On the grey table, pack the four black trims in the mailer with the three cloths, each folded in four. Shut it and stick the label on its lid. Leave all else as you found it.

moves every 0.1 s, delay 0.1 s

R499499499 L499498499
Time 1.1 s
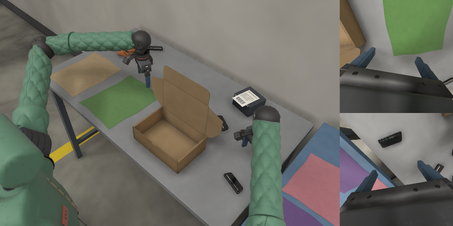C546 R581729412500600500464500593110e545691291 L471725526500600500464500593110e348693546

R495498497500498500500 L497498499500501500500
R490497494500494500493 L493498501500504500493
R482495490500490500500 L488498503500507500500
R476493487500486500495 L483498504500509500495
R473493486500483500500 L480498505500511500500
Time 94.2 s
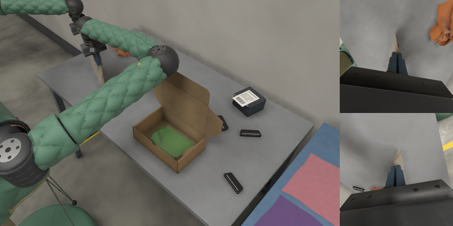C546 R416718545510599504410511458003e496646450 L393718595510599504590490543003e263657582

R517499478501507498500 L529498483501507498500e530497508
R517498479500507498500 L529497483501507498500e530497507
R517498478500507499500 L530498483501507498500e532498507
R517498478501507499500 L530498483501507498500e532497506
R517498479501507498500 L530497483501507498500
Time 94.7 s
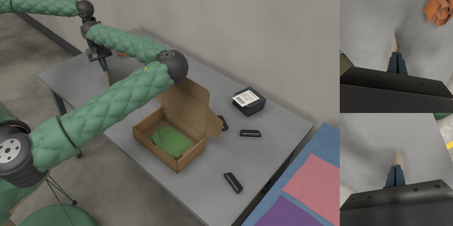C546 R425718534513599504406514470003e503644438 L409718586513599504594486530003e277654585

R517498479500507498500 L529498483501507498500
R518498480500507498500 L529498482500507498500
R518499480500507498500e508499485 L529499482500507498500
R518500481500506497500e508498485 L529499483501507497500
R517500481500506497500e508500485 L529499483501506497500
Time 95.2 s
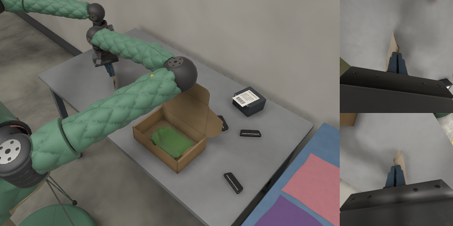C546 R435718524518598503403518483003e508642428 L426718577517598503597482517003e292653587

R517500481500507498500e508501484 L529500482500506497500
R517499481500506498500 L529500482500506497500
R518500480500506497500 L530500481500506497500
R517501481501506497500 L528500482500506498500e533502500
R513500485501505498500 L522499486501505498500
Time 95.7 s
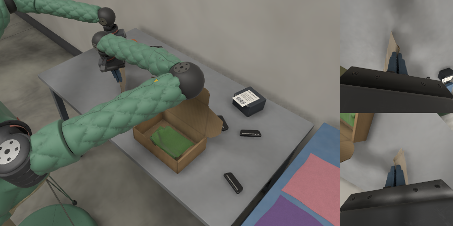C546 R445719514523597501403523495003e513641417 L442719568522597501597478506003e307653588

R509499489500504499500 L516499489501504498500
R504499494 L508499494
hold
hold
hold
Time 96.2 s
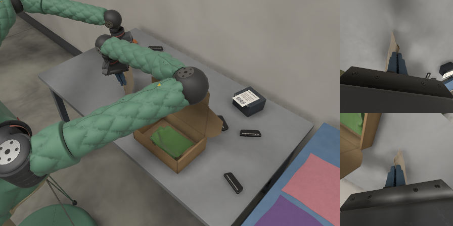C546 R448719510524597500403524499003e514641415 L448719565524597500597476501003e311653588

hold
hold
L500499498
R498500498500500499500 L498500498
R495503498 L495503498500500499500
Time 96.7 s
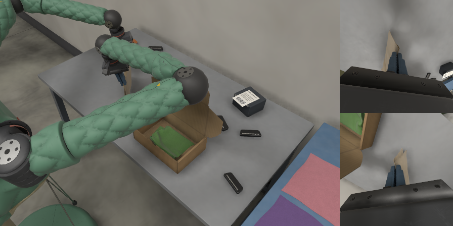C546 R448719510524597500403524499003e514641415 L448719565524597500597476501003e311654588

R492507499500500498500 L491507499500500497500
R488511499500500496500 L488511499500500496500
R486513499501500496500 L486513498500500496500
R485514499501500496500 L485513499500500496500
R486514498500500496500 L486513498500501496500
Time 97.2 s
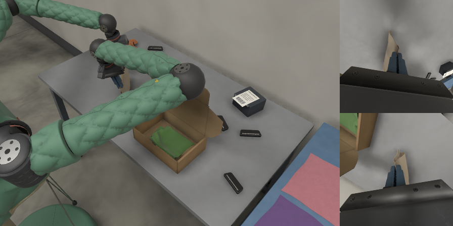C546 R443725510530595501405530499003e511642423 L442725565530595500595470501003e301659589

R486514497500500496500e491504521 L486513498500501496500e486510501
R486513498500500496500 L486513498500500496500
R485512499500500496500 L486512498501500496500
R486513499500501496500 L485513499500500496500
R486513499500500496500 L485513498500500496500
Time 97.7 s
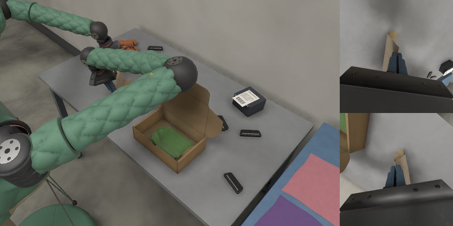C546 R435733510537593500407537499003e506644434 L434733565537593500593463500003e290664588

R486513498500500496500 L486513499500500496500
R486513498500500496500 L486513498500500496500
R485514498500500496500 L485513499500500496500
R485513499500500496500 L486512498500500496500
R485513499501500496500 L485513498500500496500
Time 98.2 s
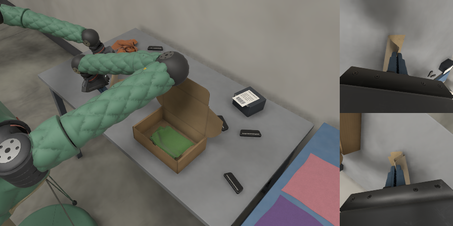C546 R428740510544590500410544499003e501646443 L427740565544590500590456501003e281669588

R485512498501500496500 L485513499500500496500
R485513498500500496500e485508522 L485512498500500496500e484508498
R484512499500500496500e483507523 L485512498501500496500e484507496
R485512499500500496500 L485512498501500496500
R485512498500500496500 L484511499500500496500
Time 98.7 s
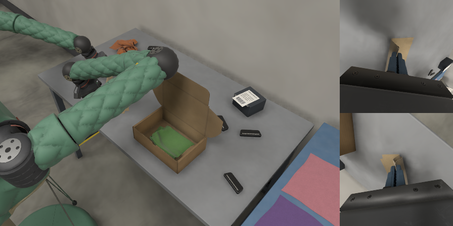C546 R418749510552586501414552500003e491650457 L418749564551586500586449500003e267675585

R484511498500500496500 L484511499500500495500
R483511499500500495500 L484512498500500495500
R484511499500500495500 L484511498500500496500
R484511498500500496500 L484510499500500496500
R486509498500500497500 L486509499500500496500
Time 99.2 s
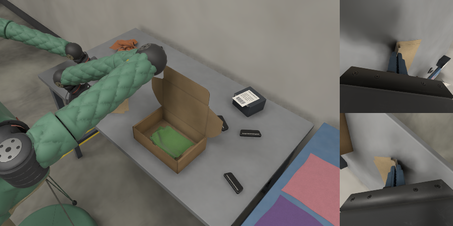C546 R409756510559581500419559499003e480655469 L409756564558581500581442501003e255679580

R489506499501500497500 L489506498500500497500
R494503499 L493503498500500498500
R497501498 L498500498
hold
hold
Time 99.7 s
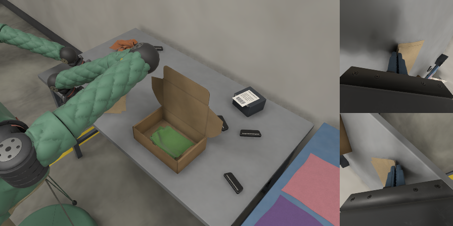C546 R405759510562579501421562500003e477657473 L405759564562579500579438501003e251681579

hold
R500499499500500500521 L500499499500500500521
hold
hold
hold
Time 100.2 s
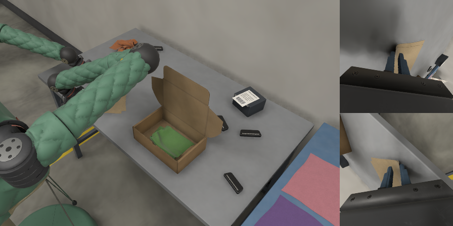C546 R405759510562579501421562500024e477657473 L405759564562579500579438501022e251681579

hold
hold
R493494499500500501500 L493495498501500501500
R487490499499500503500 L487490498501500503500
R484483498499499506500 L484483499500499507500
R485477498500498509504e509495492 L485477498500499510504
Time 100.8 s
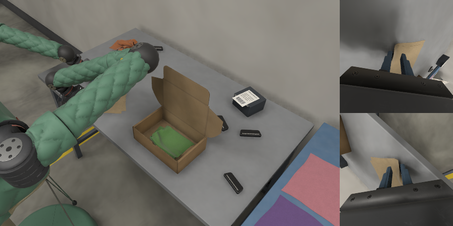C546 R401756510559581500419559499024e476657473 L401756564559581501581441501024e248680578

R494473499500498513500e520494481 L491473498500498513500
R503473499499497516507e531496470 L498473498500496515507
R510475499499496516500 L503474498499496516500
R512476499499495516500 L503475499499495516500e530480512
R511481500499493513500 L501480498499493514500e528483510
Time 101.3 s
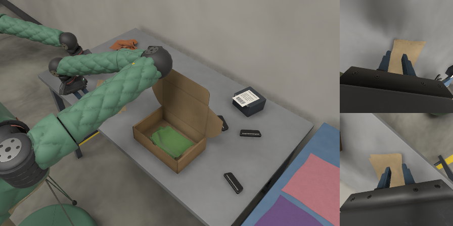C546 R402742510533594502406533492031e492653457 L398742564533594503594466508031e257670581

R512486501499490511503 L499485497498490511504
R514490502498488508500 L498490496498487508500
R518489505497486506500 L500488494498485506500
R522491505497485505500 L500491491497485506500
R524492506498485505503 L501492490497485506500
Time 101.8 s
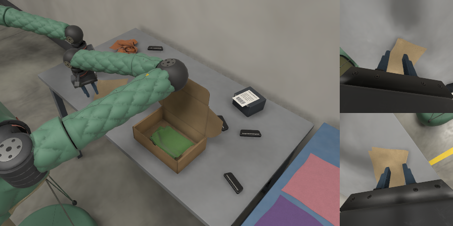C546 R411736512518598503407518468034e504655442 L398736562517598504593482532035e266665584

R525493507498485505500 L501492489498485505500
R526493509498484505500 L500493488498485505504e516494504
R524494510498484506500 L499494488498485506500e518493504
R523495510497485505503 L499495488497484506505e517496504
R521496510497485505500 L501496488497484505500e517498504
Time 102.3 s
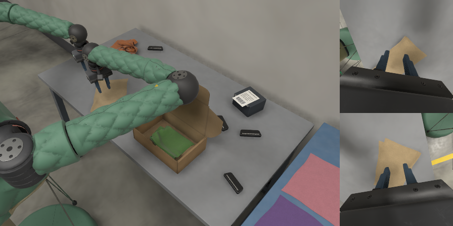C546 R425733518506600502419506441040e511658430 L398733556506600503581494559040e274662586

R518497510498485505500 L501496488498485505500e517497504
R514498510499485504500 L501497488498485503500e516498502
R511498509500484503500 L502498489498485501500
R510498510500484502500 L502499489499484500500
R510499510501484501500 L503499488500484499500
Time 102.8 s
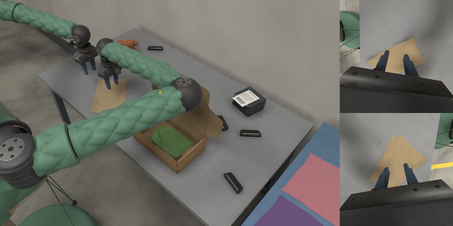C546 R433732524499600500440499420040e513662427 L399732551501600500560499580040e279660586

R509500510501484501500e498505505 L504499487500484498500
R508499510501484501500 L504499487499484498500
R508499510501483501500 L504500487499483499500
R507500509501484501500 L505500487499484499503
R506500510501484502500 L506500487500484498500e510500502
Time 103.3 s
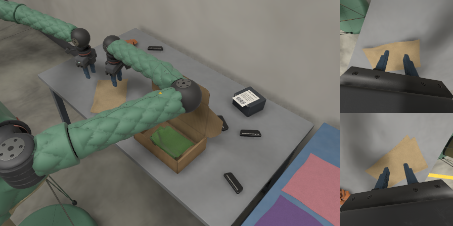C546 R437733530497600500468499405040e512664428 L401733544504600500532499595040e282661587

R504501510501484502500 L505501487500483498500e512499501
R503502510501484501500 L505501486499484499500
R501502510501484501503 L506502486499485499500
R500502509500487501500 L505502489500488499500
R500502506500491501500e495504510 L504501492500491499500
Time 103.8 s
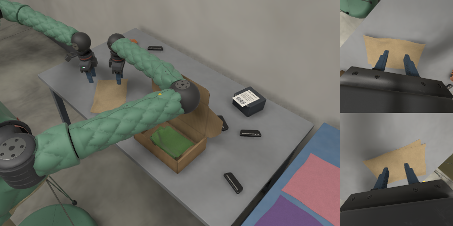C546 R439734536494600500495499400043e512667430 L404735538506600500505499600043e286660588

R500500502501496500500 L502500495500495499500
hold
hold
hold
hold
hold
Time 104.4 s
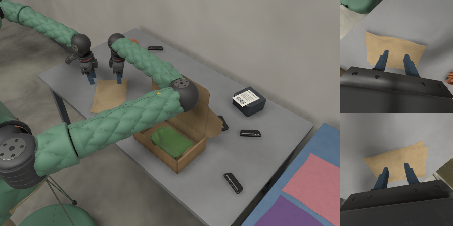C546 R439735537493600500501500400043e511667432 L405735537507600501499499600043e288661588

R500504501500499499500 L502504499
R500511502500498498500 L503511499500499501500
R500519503500497498500 L505519500499497501500
R500525504500497497500 L506524500499496501500e514511502
R500527503500497497500 L504526500500497501500e513511502
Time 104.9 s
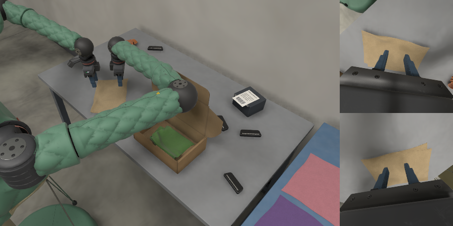C546 R439743539497600499505499400043e509671435 L407744537506600500495500600043e292664589

R500526501501498497500 L501526499500498500500e510515501
R500527499501499498500 L500527498e508515501
R499527498 L500526498
R500521499 L500520499
R500515498 L500515499
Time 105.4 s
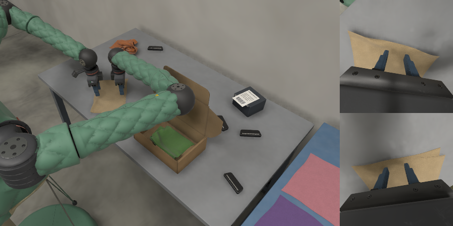C546 R439758540500600499507499400043e508678437 L407758538505600500493501600043e294671589

R500506498 L500507499
hold
R499498499
hold
R500499499
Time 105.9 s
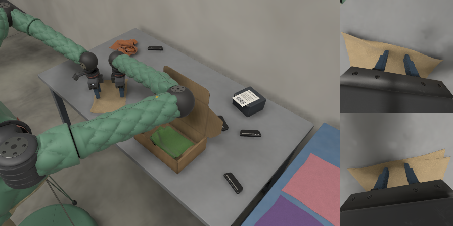C546 R439760540500600500507500400043e508679437 L407760538506600500493501600043e294672589

R500500499 L500500499
R500501498 L500501498
R500502498 L500501498
R500502499 L500501499
R500502499 L500501499
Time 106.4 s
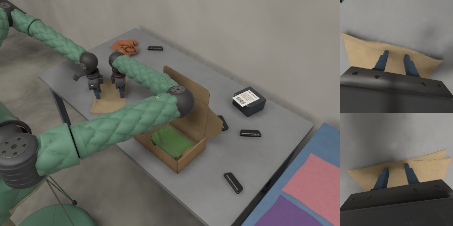C546 R439762540500600500507500400043e508680437 L407761538506600500493501600043e295672589

R500502499500500500497 L500502499500500501497
R500502499 L500502499501500501509
L500502499
hold
L500502499
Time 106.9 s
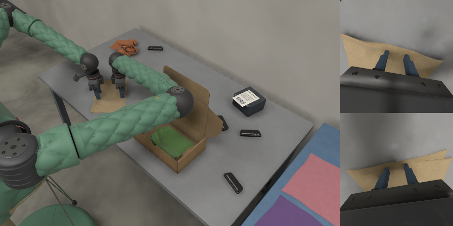C546 R439762540500600500507500400040e508680437 L407762538505600501494500600042e296673589

R500503498
R500502498500500500493 L500502499500499500490
L500502499500500499490
L500501499500500499490
hold
hold
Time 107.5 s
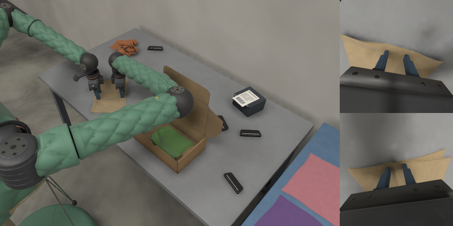C546 R439762540500600500507500400033e508680437 L407762538505600500493500600042e295673589

hold
hold
hold
R500501499500500500492 L500502499500500500494
hold
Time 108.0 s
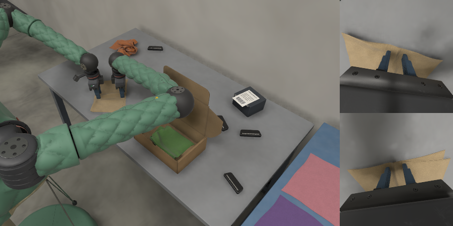C546 R439762540500600500507500400033e508680437 L407762538505600500493500600027e295673589

R500502498 L500501498
hold
R500502498500500500493 L500501499500500500492
hold
R500502498500500501490 L500501499500500500492
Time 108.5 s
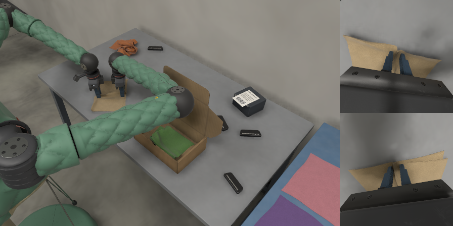C546 R439762540500600500507500400019e508680437 L407762538505600500493500600019e295673589

R500502499500500501490
R500502499500500500495 L500502499500500500494
R500502498500500500495 L499502499500500500494
hold
L500501499
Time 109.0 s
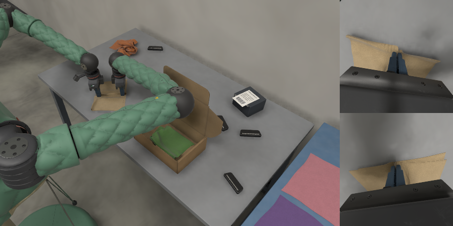C546 R439762540500600500507500400003e508680437 L408762538505600500493500600003e295673589

hold
hold
hold
L499502499
hold
hold
L500501499
hold
hold
L499502499
hold
hold
hold
L500501499
hold
R500503498
R500502498 L499502499
hold
hold
hold
L500501499
hold
hold
L499502499
hold
hold
R500503498 L500501499
hold
R500502498
hold
L499502499
hold
L500501499
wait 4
L499502499
hold
hold
L500501499
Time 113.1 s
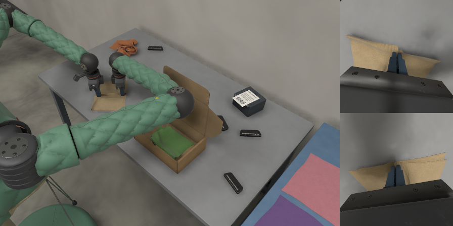C546 R439762540500600500507500400003e508680437 L407762538505600500493500600003e295673589

hold
R500503498
hold
R500502498
L499502499
hold
hold
L500501499
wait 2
R500502498500500500519 L499501499500500500520
R500501498 L499500499
R500500498
hold
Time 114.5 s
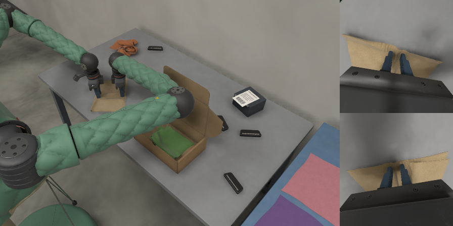C546 R439762540500600500507500400021e508680437 L407762538505600500493501600022e295673589

R500501499500500500521 L500500499500500500520
L500499499
R500500498
hold
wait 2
R500497498 L500497499
